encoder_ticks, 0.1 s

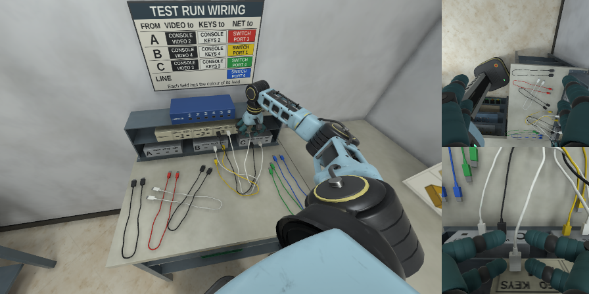R joints 41 63 -31 74 66 -95 -63, 489 -514 149, 2 -2 -100, 47 88 0, 18, tips 19 -17 109, 19 17 109, -19 18 109, -19 -18 109. L joints 148 17 -146 40 -33 115 -17, 501 276 574, 0 0 -100, 91 -43 0, 112, tips 19 66 131, 19 -66 131, -19 -66 131, -19 66 131. Torso joints 764. Base. Head -38 45. Camera 119 -52 647, 55 -44 -71, -62 -79 0
2514,2768,1701,2889,2799,964,1326,18,19,-17,109,19,17,109,-19,18,109,-19,-18,109,3731,2240,390,2508,1667,3355,1855,112,19,66,131,19,-66,131,-19,-66,131,-19,66,131,764,0,0,2048,1615,2559

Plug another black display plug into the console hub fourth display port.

2433,2840,1736,3031,2864,959,1417,18,19,-17,109,19,17,109,-19,18,109,-19,-17,109,3731,2241,390,2508,1667,3355,1855,112,19,66,131,19,-66,131,-19,-66,131,-19,66,131,764,0,0,2048,1616,2559
